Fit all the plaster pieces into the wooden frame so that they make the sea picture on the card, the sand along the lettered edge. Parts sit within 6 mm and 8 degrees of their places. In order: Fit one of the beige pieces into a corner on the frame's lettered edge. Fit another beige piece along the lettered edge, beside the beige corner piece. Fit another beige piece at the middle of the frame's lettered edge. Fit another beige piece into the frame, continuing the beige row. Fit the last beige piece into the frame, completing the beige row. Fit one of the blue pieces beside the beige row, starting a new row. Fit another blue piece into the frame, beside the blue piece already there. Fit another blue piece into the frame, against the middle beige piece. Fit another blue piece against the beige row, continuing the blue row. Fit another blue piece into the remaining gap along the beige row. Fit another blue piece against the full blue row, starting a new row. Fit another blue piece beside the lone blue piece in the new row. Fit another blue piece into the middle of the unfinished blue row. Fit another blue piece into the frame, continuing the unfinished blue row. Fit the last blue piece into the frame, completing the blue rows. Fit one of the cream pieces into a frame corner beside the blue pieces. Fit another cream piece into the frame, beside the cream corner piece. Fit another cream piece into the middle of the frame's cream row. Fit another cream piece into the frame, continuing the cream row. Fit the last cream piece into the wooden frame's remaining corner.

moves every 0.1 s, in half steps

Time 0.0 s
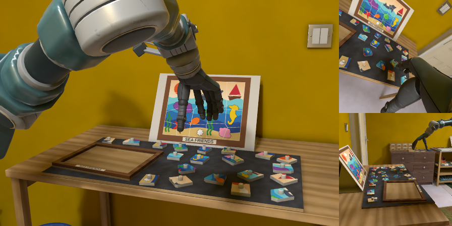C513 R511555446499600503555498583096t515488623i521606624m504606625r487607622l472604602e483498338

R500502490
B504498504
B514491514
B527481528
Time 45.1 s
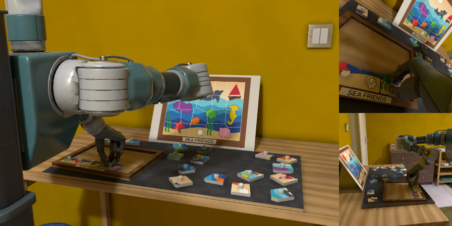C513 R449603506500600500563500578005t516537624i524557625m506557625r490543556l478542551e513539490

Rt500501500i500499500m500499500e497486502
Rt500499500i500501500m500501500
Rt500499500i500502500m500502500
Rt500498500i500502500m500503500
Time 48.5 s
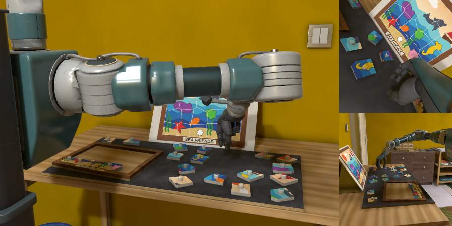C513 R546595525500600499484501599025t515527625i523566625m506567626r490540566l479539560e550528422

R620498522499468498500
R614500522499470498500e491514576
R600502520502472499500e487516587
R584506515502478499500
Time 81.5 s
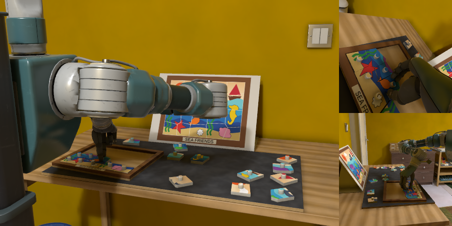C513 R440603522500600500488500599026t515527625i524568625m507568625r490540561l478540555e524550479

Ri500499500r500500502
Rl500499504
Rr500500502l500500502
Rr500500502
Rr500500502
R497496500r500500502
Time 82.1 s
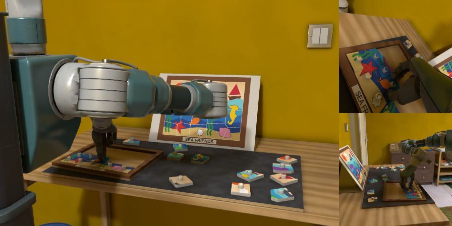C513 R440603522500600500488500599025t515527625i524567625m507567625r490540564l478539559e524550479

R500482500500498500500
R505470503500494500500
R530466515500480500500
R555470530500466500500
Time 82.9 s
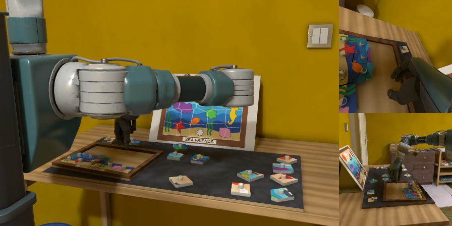C513 R460595533500600499448501586025t515527625i524567625m507567625r490540566l478539560e538538463

R583500546500450500500e514488476
R585500545501450502500e507502487
R585500545501448502500e498516501
R589500547502444499500
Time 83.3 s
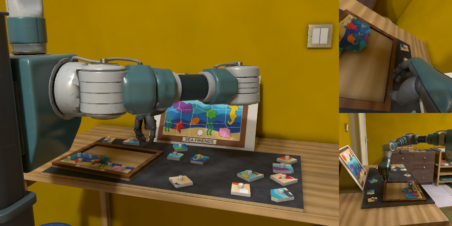C513 R479595543500600499421501561025t515527625i524567625m507567625r490540566l478539560e539538461

R587500548500444500500
R587500548500444500500
R582502545500446500500
R575506540502452499500
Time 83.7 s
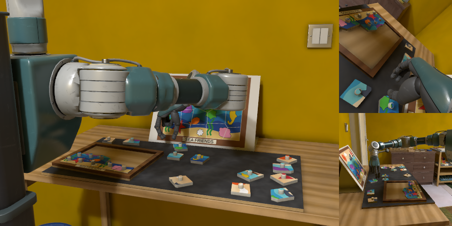C513 R498596553500600499403500525025t515527625i524567625m507567625r490540566l478539560e533542471

R556514529502464499500
R538520519500476497500
R519518508500486497500
hold
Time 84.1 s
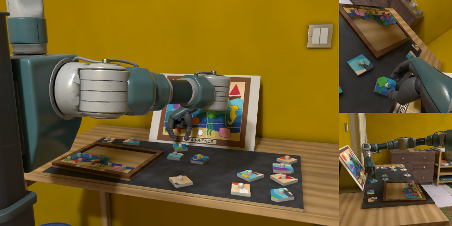C513 R507599558499600500400499506025t515527625i524567625m507567625r490540566l478539560e524544480

R499500498
hold
Rt500502499m500499500
R498504497t500507499i500496500m500495500
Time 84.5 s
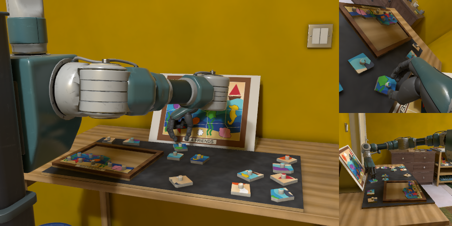C513 R507599558500600500400500505025t515527625i524567625m507567625r490540566l478539560e524544480

R497512492
R497518492t500504500i500496500m500495500
R496518495t500503500i500495500m500495500
R496512498t500503500m500495500
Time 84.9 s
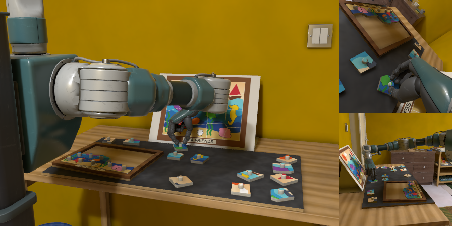C513 R507603557500600500400500505013t515533624i524562625m507560625r490540566l478539560e524546480

Rt500503500i500495500m500495500
Rt500504500i500495500m500494500
R498500497t500499500i500495500m499500500
Rt500502500i500499500m499498499
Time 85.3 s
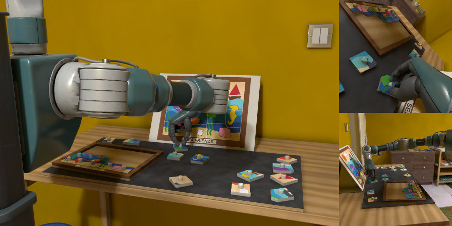C513 R507603557500600500400500505008t515534625i524557626m507557626r490540566l478539560e524546480

Rt501507498i499498499m499497498r500500499l501500499
R499500498t501511496i499497498m500495497r500500497l501500497
Rt501508497m500496498
R497498500t501508497i499495498m500495498r500500497
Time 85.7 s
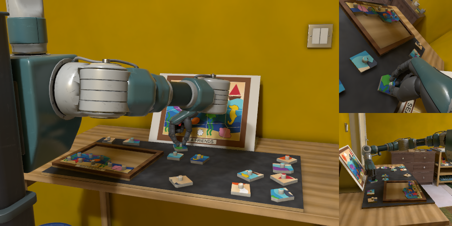C513 R507604557500600500400500505006t515536624i524558625m506556625r490540563l479539557e524546480

R496494498r500500497l501500498
R493480495499506498500t501508498l501500498
R487462490499512498500r500500497l500500498e520478484
R474454480500526500500r500501497l500500498e540476460
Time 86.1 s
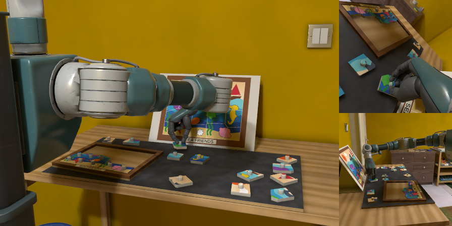C513 R506600557501600499400501509006t515536624i524557625m506556625r490540560l479539555e526544478

R457458468502546499500e557480434
R445472457502560499500r500501498l500501498e560482421
R437486453501564502500t500510497r500501498e552482420
R437498453501566502500t501511496i499495498m500495498l500501498
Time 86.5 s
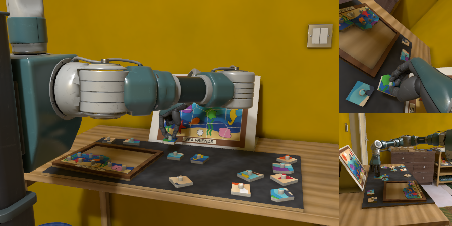C513 R496594549501600499412501547006t515536624i524557625m506556625r490541558l478540553e538539462

R438500455501566502500t501512496i499494498r500501499
R438498455501564502500m500494498r500501499l500501499
R440496456500560500500
R441498458500558500500r499501499
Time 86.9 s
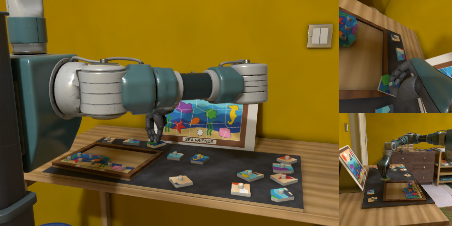C513 R483594539501600499442501581005t515536624i524557625m507556626r490542556l478541551e543534454

R442500459500560500500
R442498459500562500500
R440498456500564500500
R437498456501566502500
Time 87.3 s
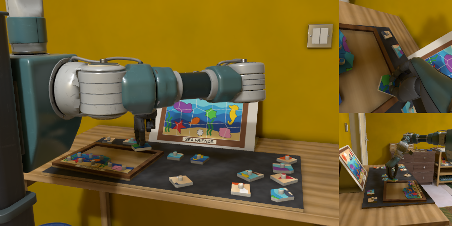C513 R471594530501600499482501598005t515536624i524557625m507556626r490542556l478541551e541535457

R437498456501568502500
R438498457500568500500
R442504459499562498500
R450512463499554498500
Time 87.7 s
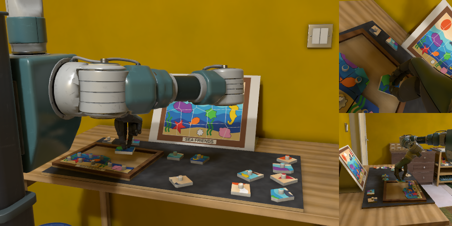C513 R459594522499600500529500596005t515536624i524557625m507556626r490542556l478541551e531540473

R463522473499540498500e445524556
R475524482499526498500
R488518492t500509497i498495498m499495497r500501500
R496506495499504498500t500507498i498496499m499495498
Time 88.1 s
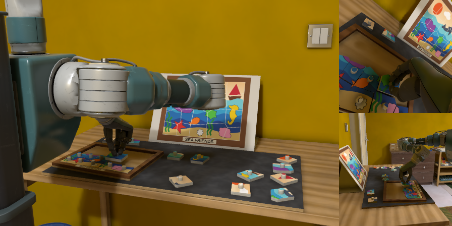C513 R453598518500600500549500587005t515536624i524557625m506556626r490543556l478541551e522545482

hold
Ri499496499m500496498
R497500500
R502502499
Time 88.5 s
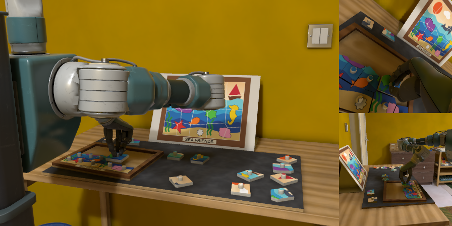C513 R453599517500600500549500587006t515535624i523557625m506555625r490543556l478541551e522545482

R504504499500502500500
R503506498
R499508498
R496512498
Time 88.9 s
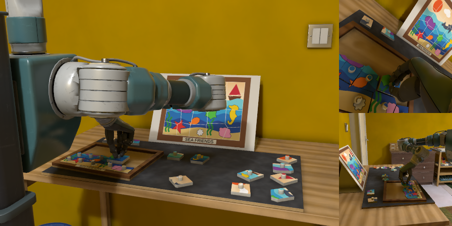C513 R454600517500600500550500587006t515535624i523557625m506555625r490543556l478541551e523546481

R496514498
R496512498
R495510497
hold
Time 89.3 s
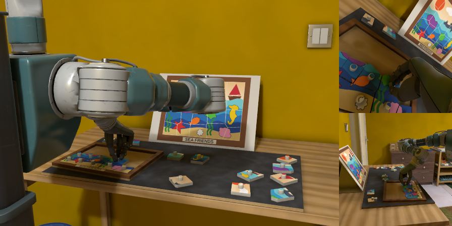C513 R454603517500600500550500587006t515536624i523557625m506556625r490543556l478541551e522547481

hold
Rt500507498m500497499
Rt500502500i500499500m500499500
Rt500499500i500501500m500501500
Rt500498500i500501500m500501500
Rt500498500i500502500m500502500
Rt500497500i500503500m500503500
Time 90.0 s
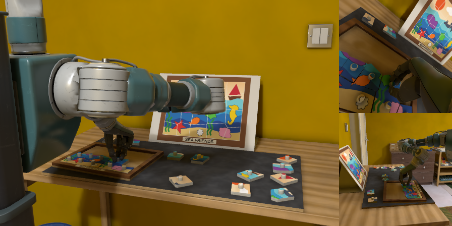C513 R454603517500600500550500587010t514534624i524559626m506557626r490543556l478541551e522548481

Rt500495500i500506500m500508500r500499501l500499501
Rt500494500i500507500m500511500r500500503l500499504
R497498500m500507500r500499504l500499503
Rr500499503l501499505
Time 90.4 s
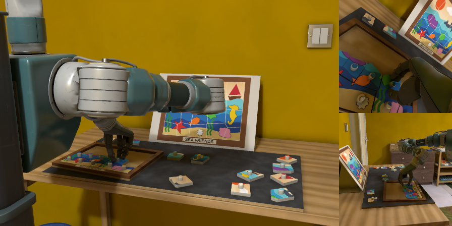C513 R454603517500600500550500587024t514528624i524566626m506567626r490543559l478540554e522548481

Rt501499500r500497504l501499504
Rr500498504l501499504
hold
Rr500500502
Rr500500502l500500501
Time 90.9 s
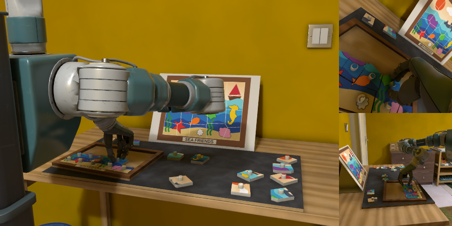C513 R454603517500600500550500587025t515527624i524567626m506567626r490540564l478539559e522548482

Rr500500502
R499496498
R502482499500498500500
R510468500500494500500
R538466503500480500500
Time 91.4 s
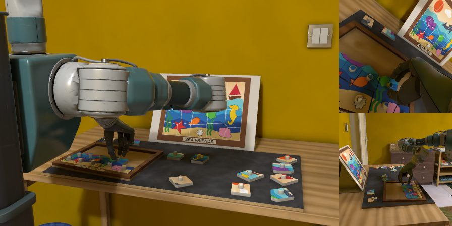C513 R454600517500600500549500587025t515527624i524567626m506567626r490540566l478539560e524546480

R569470509500464500500e584454410
R593482511500450500500
R603494510500444500500
R607500512498442501500
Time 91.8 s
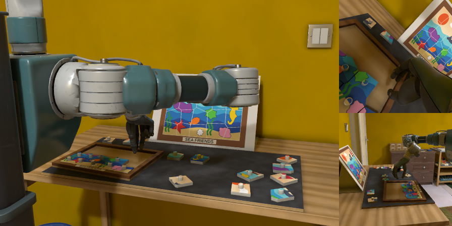C513 R473595519500600499517501598025t515527624i524567626m506567626r490540566l478539560e541538457

R607500512500442500500
R602500513500444500500
R597500512500448500500
R592498513501450502500e511480443
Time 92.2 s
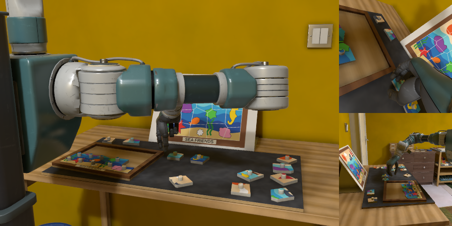C513 R495595522501600498477502597025t515527624i524567626m506567626r490540566l478539560e549534434

R591500512501452502500
R591500512502454499500
R587506510500454500500
R573512508500458500500
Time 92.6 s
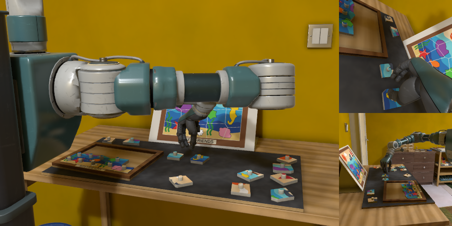C513 R512596524501600499449501586025t515527624i524567626m506567626r490540566l478539560e549533429

R548520505501470502500
R527520502500482500500
R510510500502492499500
hold
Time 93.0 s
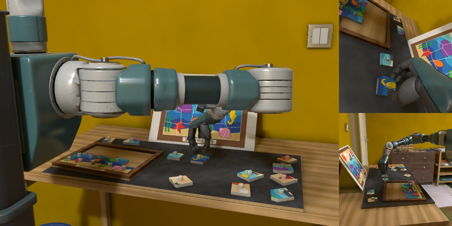C513 R522599526500600499434500575025t515527624i524567626m506567626r490540566l478539560e549535431

hold
hold
hold
R496510498t500501500i500497500m500498500
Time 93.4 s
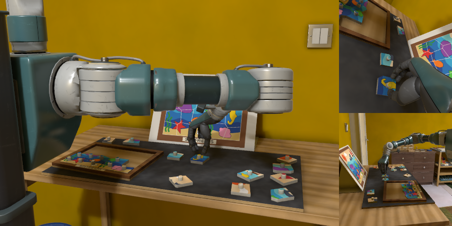C513 R522600526500600500434500575025t515527624i524567626m506567626r490540566l478539560e549535430

R495520497t500504500i500494500m500494500
R496522495i500494500
R498516497t500504500i500494500m500494500
R497508500t500504500i500494499m500494499
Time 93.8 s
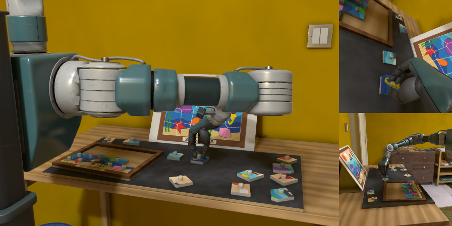C513 R522604525500600500434500575014t515531624i524560626m506561626r490540566l478539560e549537431

R497502500t500504500i500494499m500494499
Rt500504500i500494500m500495500
Rt500499500i499500500m500496500
Rt500501500i499499500m501500500
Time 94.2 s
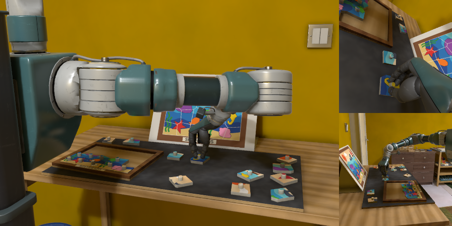C513 R522604525500600500434500575009t515532625i524557626m506555626r490540566l478539560e549537431

Rt500506498i499497498m500499498l501500499
Rt501511497i499495498m500498498r500500497l501500497
Rt501509497
R497496500r500500497
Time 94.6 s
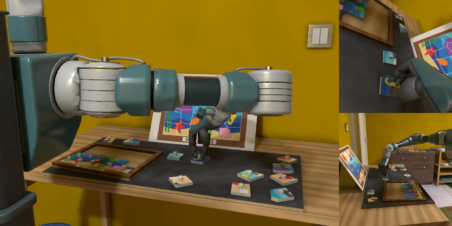C513 R522604525500600500434500575007t515534624i523556625m506556625r490540563l479539557e549537431

R494488499r500500497l501501498
R488470497500498500500l501501498
R474454493r500500497l501501498e502482496
R439454485500496500500r500501497l500500498e502478496
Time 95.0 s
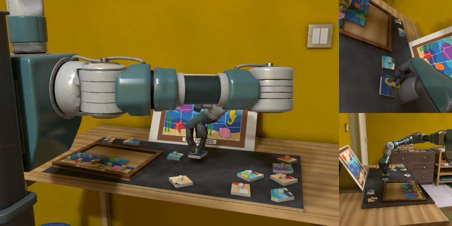C513 R519599525500600500433500574007t515535624i523556625m506556625r490540561l479540555e549535430

R404462476499494498500
R382478471499492498500r500501498l500500498
R373492468500490500500
R370500468501490502500t501508498m500497499r500501498l500501498
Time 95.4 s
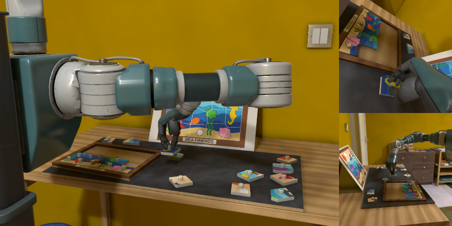C513 R493594518501600499428501570007t515535624i523556625m506556625r490541558l479540552e549533432

R371500467500492503500t501509498m500496499e496496539
R383504468498492501500r500501499e492492545
R399508473500492500500t500507498m499497499r499501499l500501499
R428518480
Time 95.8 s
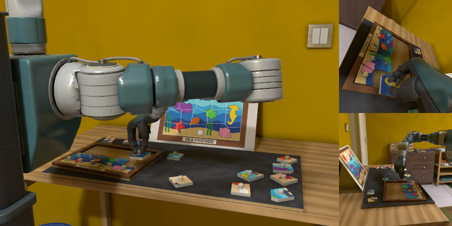C513 R470596513501600499424501565007t515535624i523557625m506556625r490542556l478541551e547532442

R454522488501498502500
R479518493r500501500
R492508496
hold
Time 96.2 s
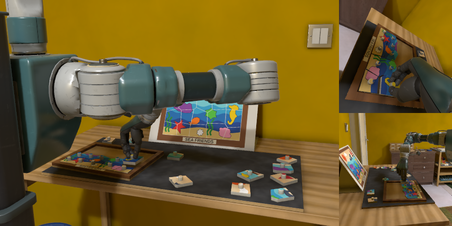C513 R467599512500600500424500565007t515535624i523556625m506555625r490543556l478542551e546533445

hold
R497500500500498500500
R496502501
R496506501
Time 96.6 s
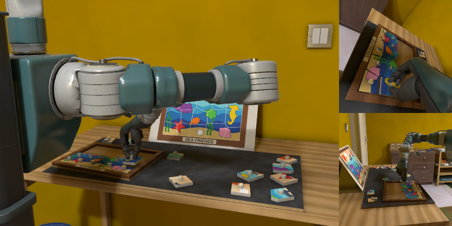C513 R467599512500600500424500565007t515535624i523556625m506555625r490543556l478542551e546534445

R497508500
R496512498
R495514497
R496512495
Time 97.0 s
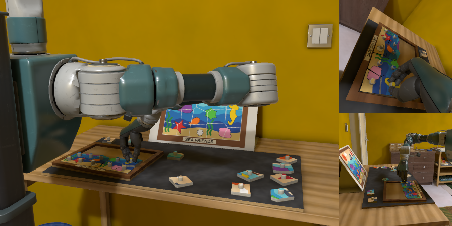C513 R466602512500600500424500565007t515535624i523556625m506555625r490543556l478542551e546535446

R496508495
hold
R496502498
R497500500
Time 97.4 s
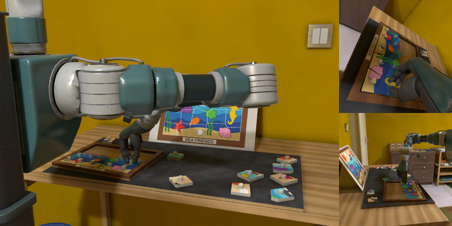C513 R466603511500600500424500565007t515535624i523556625m506555625r490543556l478542551e546535446

hold
Rt501505499i500497499m500498499
Rt500502500i500499500m500499500
Rt500499500i500501500m500501500
Rt500499500i500502500m500502500
Rt500498500i500502500m500502500
Rt500498500i500503500m500503500
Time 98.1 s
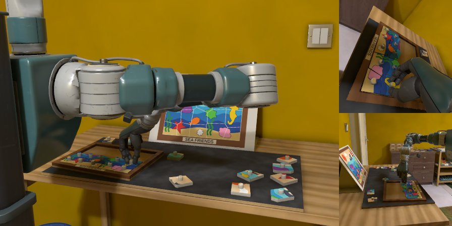C513 R466603511500600500424500565011t515532624i524559626m506557625r490543556l478542551e546535446

Rt500495500i500507500m500507500r500499501l500499501
Rt500493500i500508500m500509500r500500503
Rt500495500i500506500r500499504l501498505
Rt500498500r500497504l501499503
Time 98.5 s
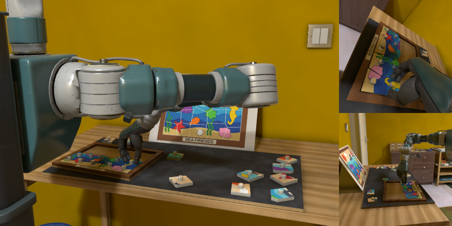C513 R466603511500600500424500565025t515526625i524566626m506566625r490542559l478541552e546535446

Rr500498506l501499506
Rm501500500
Rl500499504
Rr500500502l500500502
hold
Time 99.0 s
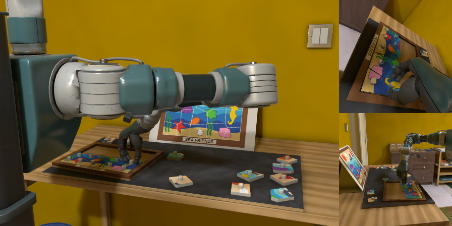C513 R466603511500600500424500565025t515526625i524567626m507567625r490540565l478539559e546535446

hold
R497496500
R497482502
R496468511500496500500
R492464542500490500500
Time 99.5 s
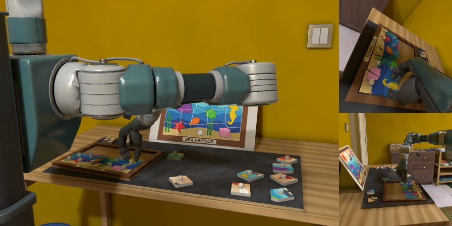C513 R466599512500600500423500564025t515526625i524567626m507567625r490540566l478539559e546534446

R491470579500482500500
R488482607499476498500e465494587
R485494619500472500500e450504598
R484498625502472499500
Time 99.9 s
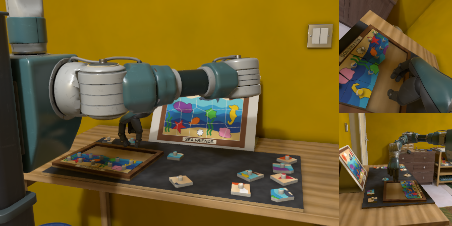C513 R464595533500600499414501550025t515526625i524567626m507567625r490540566l478539559e538533463

R484500625502472499500
R486500624502472499500
R487502622502472499500
R487506612502474499500e394524589
